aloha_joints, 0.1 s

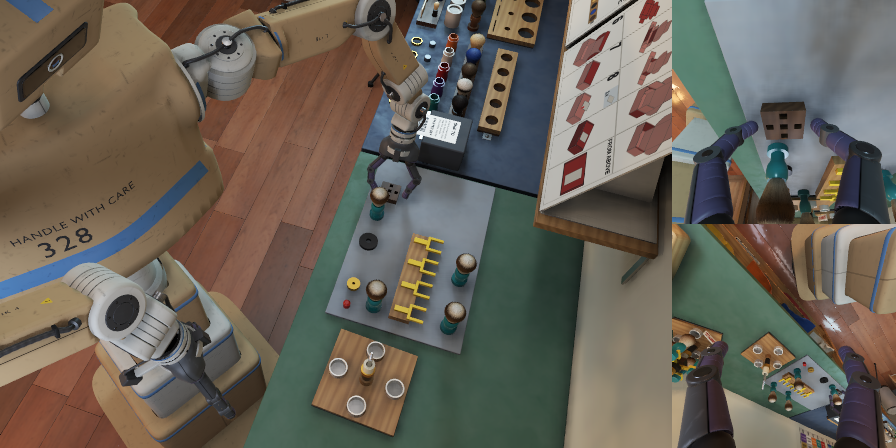R joints 115 1 -109 107 -54 11 33, 325 1 273, 6 21 -98, -97 25 0, 126, tips 0 -74 146, 0 74 147. L joints 70 88 -141 74 -10 30 -60, 147 607 29, 15 -27 -95, 86 51 -1, 62, tips 0 40 146, 0 -39 146. Torso joints 613. Base. Camera 661 -63 1151, -39 38 -84, 66 75 2
[1.221, 1.539, -2.463, 1.289, -0.177, 0.532, -1.040, 0.49, 0.000, 0.040, 0.146, 0.000, -0.039, 0.146, 2.003, 0.016, -1.903, 1.868, -0.942, 0.195, 0.580, 1.00, 0.000, -0.074, 0.146, 0.000, 0.074, 0.147, 0.613, 0.000, 0.000, 0.000]

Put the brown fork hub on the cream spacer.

[1.201, 1.527, -2.473, 1.284, -0.138, 0.529, -1.018, 0.49, 0.000, 0.040, 0.146, 0.000, -0.039, 0.146, 2.003, 0.016, -1.903, 1.869, -0.943, 0.195, 0.580, 1.00, 0.000, -0.074, 0.146, 0.000, 0.074, 0.147, 0.613, 0.000, 0.000, 0.000]
